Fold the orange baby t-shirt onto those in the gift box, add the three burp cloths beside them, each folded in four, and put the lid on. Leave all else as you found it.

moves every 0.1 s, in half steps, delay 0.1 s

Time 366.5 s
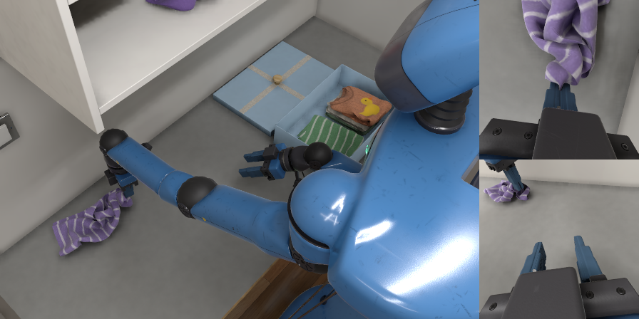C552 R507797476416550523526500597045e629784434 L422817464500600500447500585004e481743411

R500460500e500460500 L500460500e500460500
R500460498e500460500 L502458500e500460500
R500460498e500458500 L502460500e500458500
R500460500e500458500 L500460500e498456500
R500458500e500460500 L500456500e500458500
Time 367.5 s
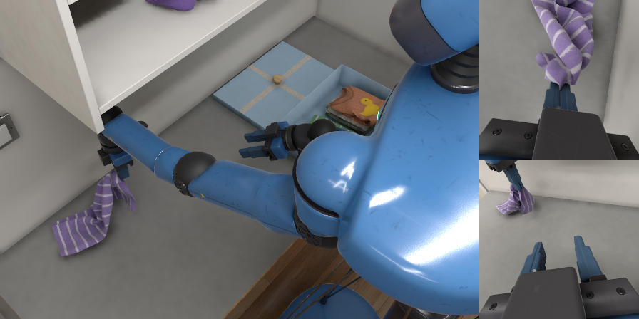C552 R506774476416550523526500597045e629762434 L422795464500600500447500585004e480720412

R500460500e500460500 L500460500e500460500
R500460500e500460500 L500460500e500460500
R500460500e500460500 L502460500e500460500
R500464500e502458500 L502464500e498456500
R500474500e502460500 L500474500e496454503
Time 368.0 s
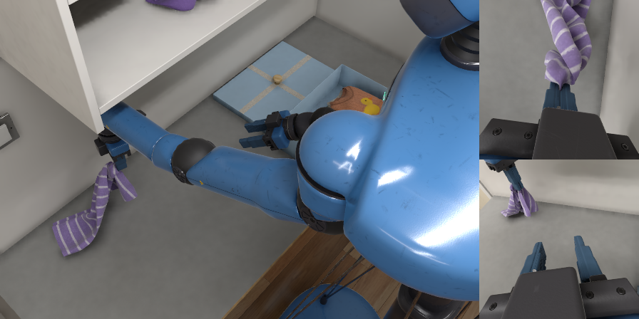C552 R506764476416550523526500597045e629750434 L422784464500600500447500585004e480709412

R502486500e502476500 L500484500e496470503
hold
R500498500
hold
hold
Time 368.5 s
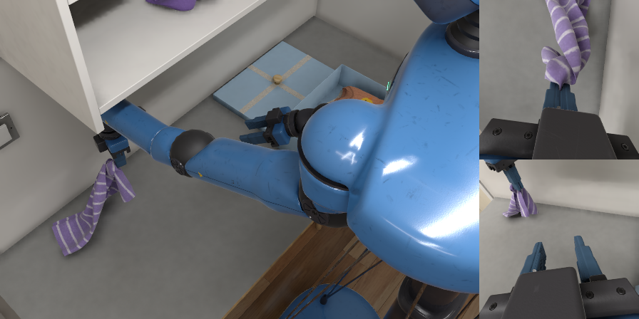C552 R506762476416550523526500597045e629747434 L422783464500600500447500585004e480705412

hold
hold
hold
hold
hold
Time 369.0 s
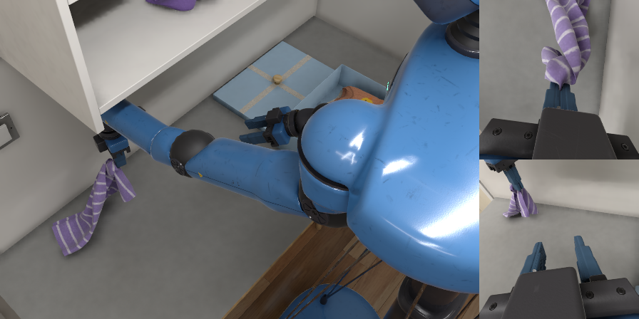C552 R506762476416550523526500597045e629747434 L422782464500600500447500585004e480705412

hold
hold
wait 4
R500504498 L500492498496504503500
R500508498500504500500 L502486498492508503500
R502510498500506500500 L506480497489512506500
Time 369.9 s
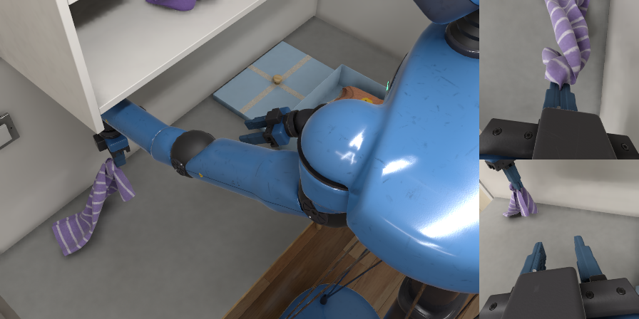C552 R506763476416550523527500596045e629747434 L422781464499600498449501586004e480705412

R502514498500506500500 L506474497485516509500
R501518496500508500500 L509470496483520509500
R501518496500508500500 L511468496482522511500
R501520496500508500500 L514468497480522512500
R499520496500508500500 L514466497479522510500
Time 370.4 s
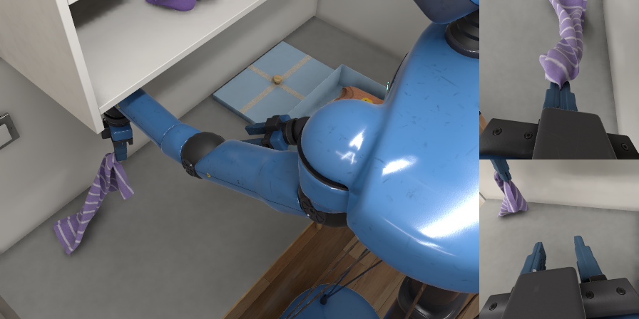C552 R506767475418550529533500594045e631747435 L425774463489598485464510593004e485709414

R499520496500508500500 L516468497481520510500
R501520496500508500500 L516470499482520511500
R501520494500508500500 L516468501482520511500
R501520494500508500500 L518468499480520512500
R501518494502510500500 L520468500480520512500
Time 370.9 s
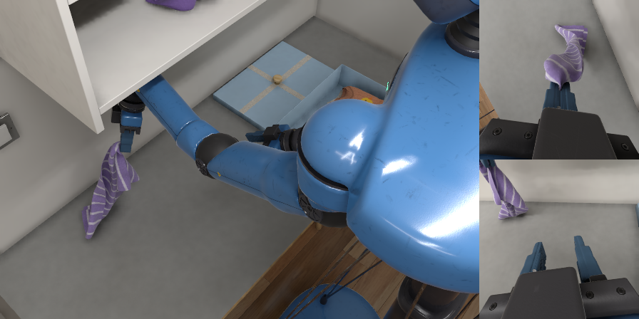C552 R506774474421550536541500591045e631747438 L429764463473591470482526595004e494714417

R501520494502508500500 L525468502480520512500
R499520494500508502500 L527470503480520512500
R501522494500508502500 L529470505481522510500
R501520492500508500500 L532470506481522510500
R501520492500508500500 L532470506480520512500
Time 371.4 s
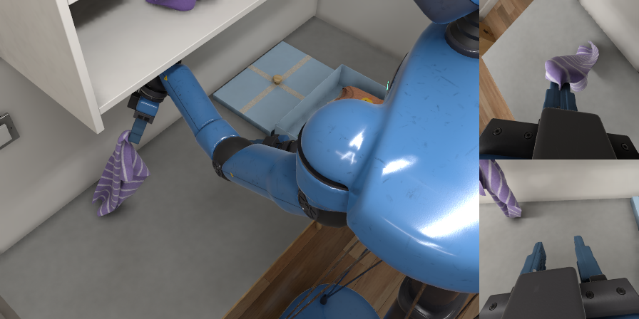C552 R506779472424549542548500588045e631747440 L436757464458583462497540592004e501718418

R501520494500508500500 L534468508480520512500
R501520494500506500500 L536468510479522510500
R499520494500506502500 L536468510481522510500
R501520494500508502500 L536470510482522511500
R501520494500508500500 L537468512482522511500
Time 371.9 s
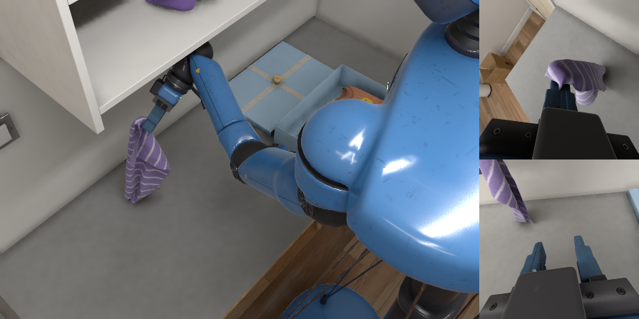C552 R506785470427548548555500584045e629748442 L447747467440569459511558581004e513723419

R499518494500506500500 L537468512481520510500
R499518494500506500500 L537466512481520510500
R499518496500506500500 L537466514481522510500
R499518496500506502500 L540466517482522511500
R501518494 L542466519482520511500
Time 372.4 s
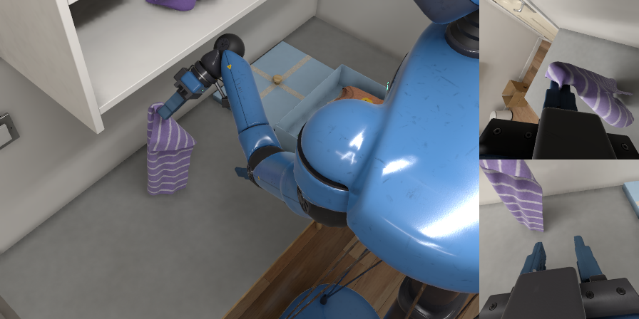C552 R506790469429548552559500581045e627748443 L456739470428557461520571568004e520726419

R501516494502504500500 L544464518480520512500
R499516496502506500500 L544464518480520512500
R499516496500506500500 L540468517484520511500
R500514498 L535472516485518509500
R500512498500502500500 L529476513487514508500
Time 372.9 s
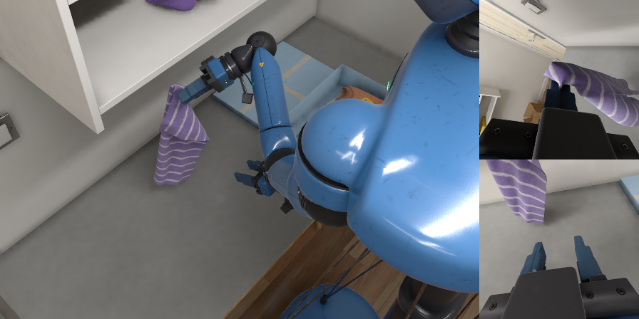C552 R506795468432547556563500578045e624749444 L468729475415542469523584549004e530728418

R500508498500502502500 L522482510491510506500
R500504498 L511490506494506503500
hold
L500500500
hold
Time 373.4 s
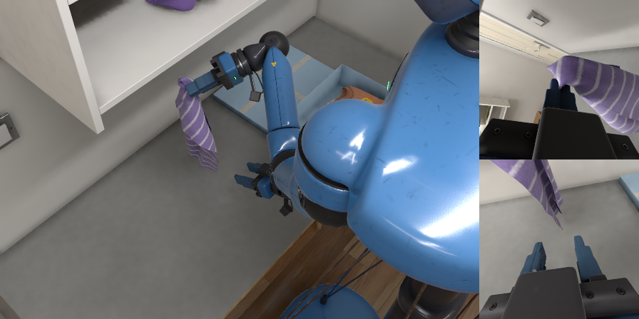C552 R506796468432547556564500577045e623749444 L471727477412538471523587544004e532728418

hold
hold
hold
hold
hold
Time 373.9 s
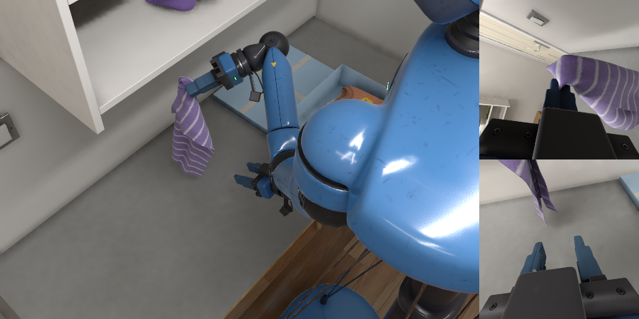C552 R506796468432547556564500577045e623749444 L471727477412538471523587544004e532728418

hold
hold
hold
hold
hold
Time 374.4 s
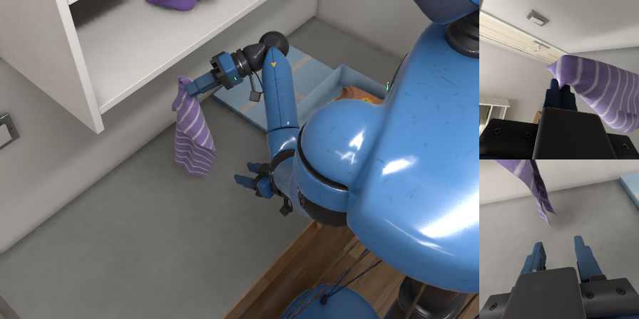C552 R506796468432547556564500577045e623749444 L471727477412538471523587544004e532728418

hold
hold
hold
hold
hold
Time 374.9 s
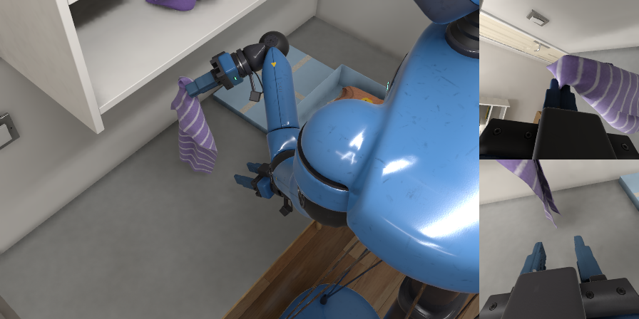C552 R506796468432547556564500577045e623749444 L471727477412538471523587544004e532728418

hold
hold
hold
hold
hold
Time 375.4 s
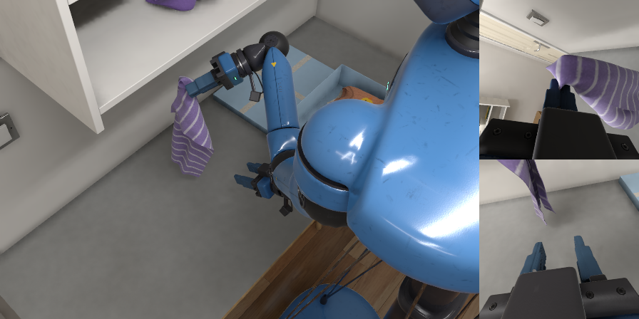C552 R506796468432547556564500577045e623749444 L471727477412538471523587544004e532728418

hold
hold
hold
hold
hold
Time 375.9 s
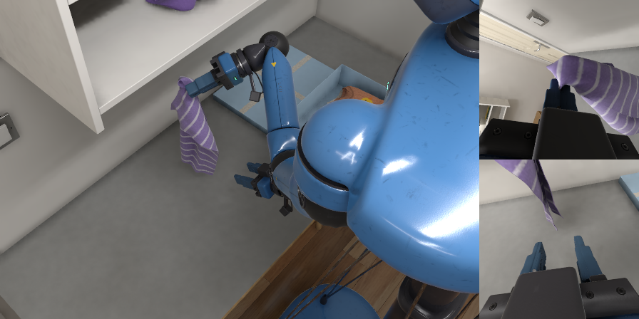C552 R506796468432547556564500577045e623749444 L471727477412538471523587544004e532728418

hold
hold
hold
hold
hold
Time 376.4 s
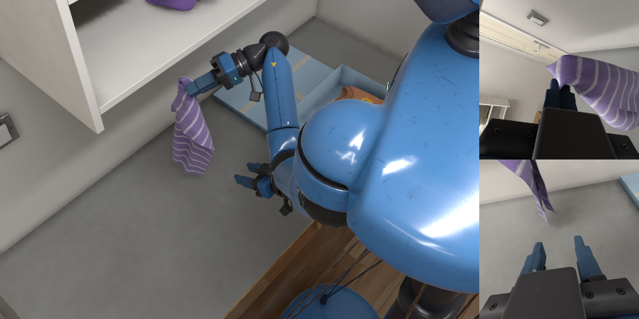C552 R506796468432547556564500577045e623749444 L471727477412538471523587544004e532728418

hold
hold
hold
hold
hold
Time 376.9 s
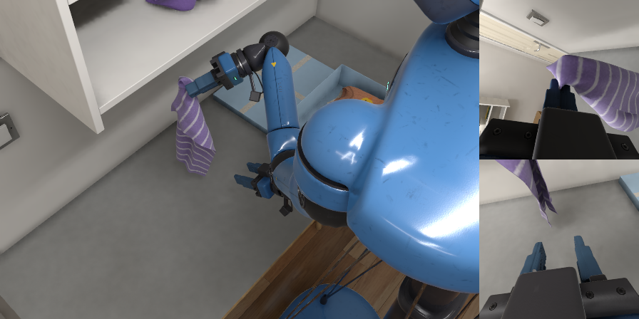C552 R506796468432547556564500577045e623749444 L471727477412538471523587544004e532728418

hold
hold
hold
hold
hold
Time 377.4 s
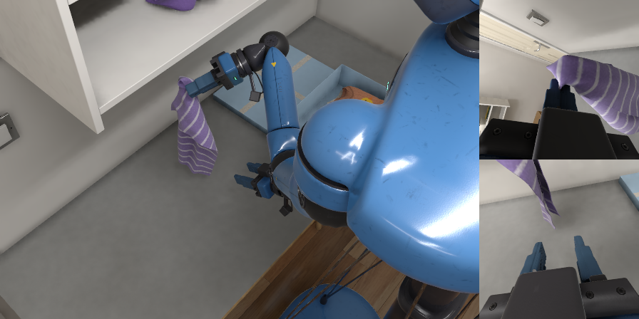C552 R506796468432547556564500577045e623749444 L471727477412538471523587544004e532728418

hold
hold
hold
hold
hold
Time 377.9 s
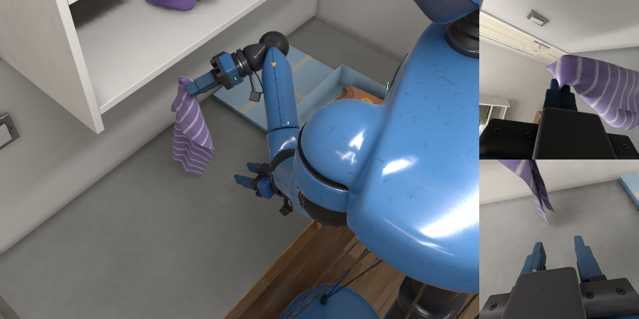C552 R506796468432547556564500577045e623749444 L471727477412538471523587544004e532728418

hold
hold
hold
hold
hold
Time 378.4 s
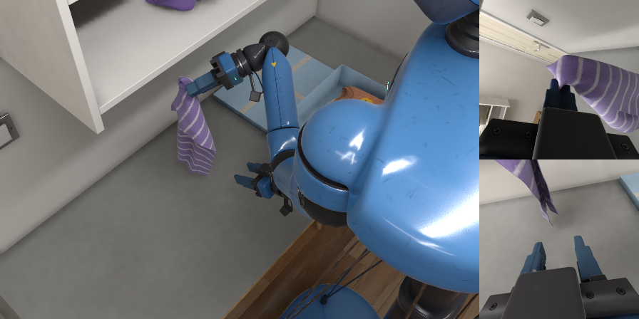C552 R506796468432547556564500577045e623749444 L471727477412538471523587544004e532728418

hold
hold
hold
hold
hold
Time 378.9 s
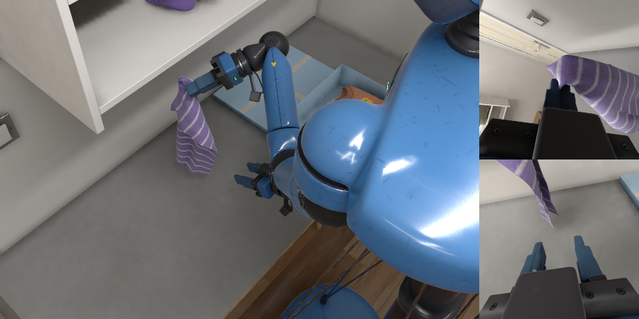C552 R506796468432547556564500577045e623749444 L471727477412538471523587544004e532728418

hold
hold
hold
hold
hold
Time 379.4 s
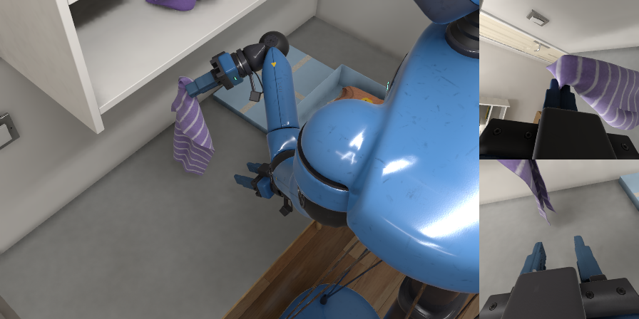C552 R506796468432547556564500577045e623749444 L471727477412538471523587544004e532728418

hold
hold
hold
hold
hold
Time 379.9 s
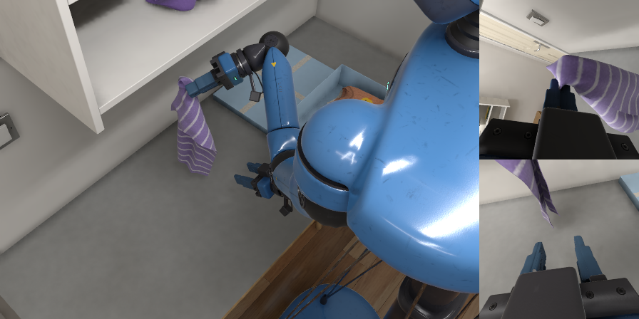C552 R506796468432547556564500577045e623749444 L471727477412538471523587544004e532728418

hold
hold
hold
hold
hold
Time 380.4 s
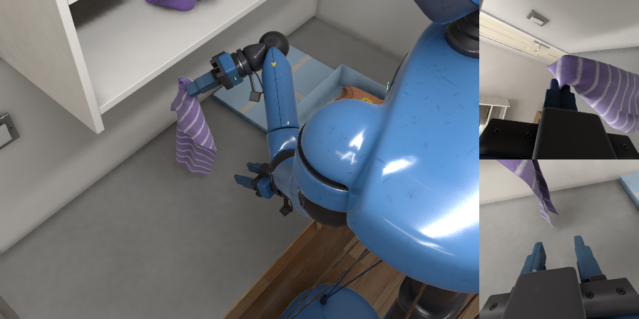C552 R506796468432547556564500577045e623749444 L471727477412538471523587544004e532728418

hold
hold
hold
hold
hold
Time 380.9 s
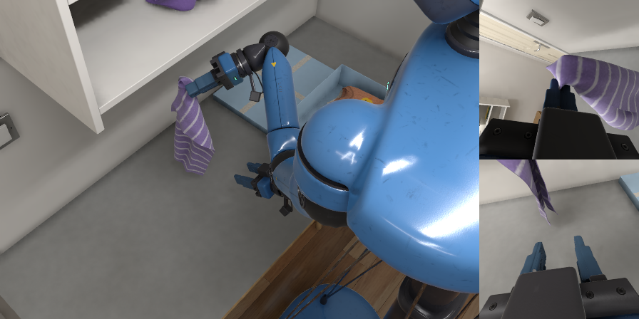C552 R506796468432547556564500577045e623749444 L471727477412538471523587544004e532728418

hold
hold
hold
hold
R495508505500496500491
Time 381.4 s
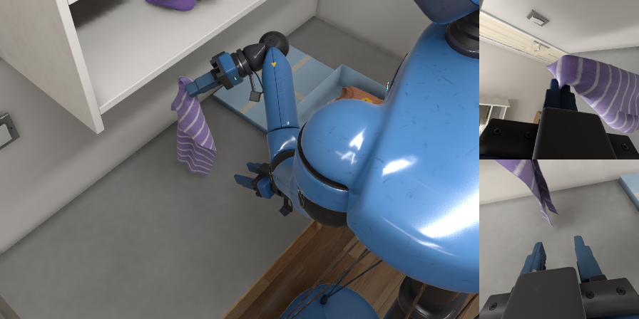C552 R506796468432547556564500577045e623749444 L471727477412538471523587544004e532728418

R490516510502490502500
R484522515503486506500
R479528520503482506500
R476532523503480506500
R472532523505480505500
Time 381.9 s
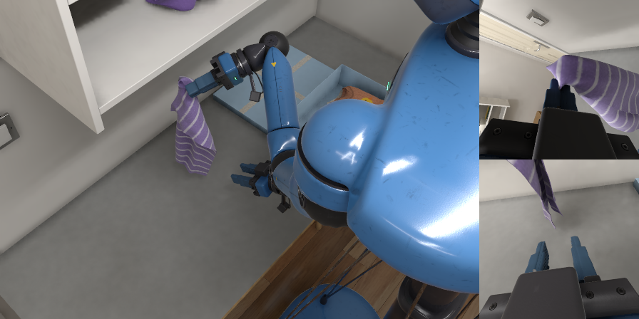C552 R502802472424543549554500584036e622749442 L471727477412538471523587544004e532728418

R472532523505480505500
R471530522503482506500
R477524518501486504500
R480516514501488504500
R482514511501490504500
